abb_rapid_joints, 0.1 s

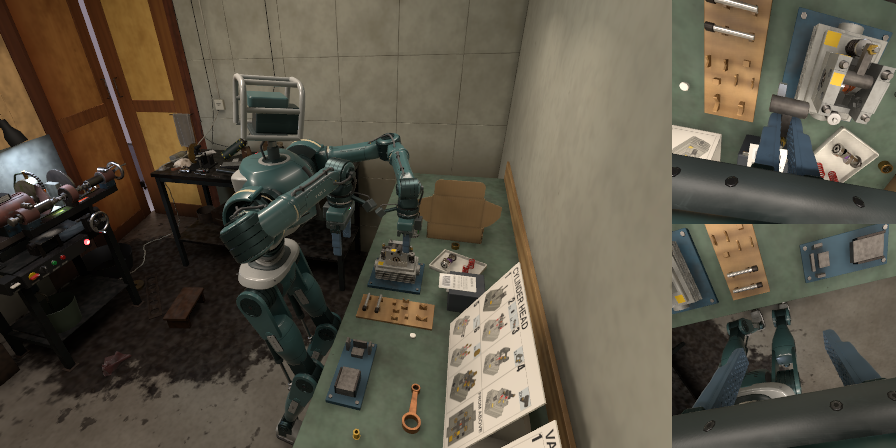R joints 133 57 -103 129 124 -94 72, 300 -202 314, -1 1 -100, -2 -100 -1, 80. L joints 101 13 -99 88 100 -84 73, 455 -6 185, 1 -1 -100, 2 100 -1, 9. Torso joints 451. Base. Camera 552 -1034 882, -26 82 -51, 96 27 -6
T_ROB_R: MoveAbsJ [133.1,57.2,-102.7,129.1,123.7,-94.2,71.6], vmax, fine, tool0;
T_ROB_R: g_MoveTo 80.3;
T_ROB_L: MoveAbsJ [100.7,12.6,-98.7,88.0,100.3,-83.5,72.9], vmax, fine, tool0;
T_ROB_L: g_MoveTo 8.9;
Set_torso [450.5];
Set_base [0.0,0.0,0.0];

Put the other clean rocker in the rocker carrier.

T_ROB_R: MoveAbsJ [133.2,57.2,-102.6,128.9,123.8,-94.4,71.5], vmax, fine, tool0;
T_ROB_L: MoveAbsJ [102.1,21.7,-99.7,94.6,100.7,-84.0,70.3], vmax, fine, tool0;
T_ROB_L: g_MoveTo 0.0;
Set_torso [449.3];
Set_base [0.0,0.1,0.0];
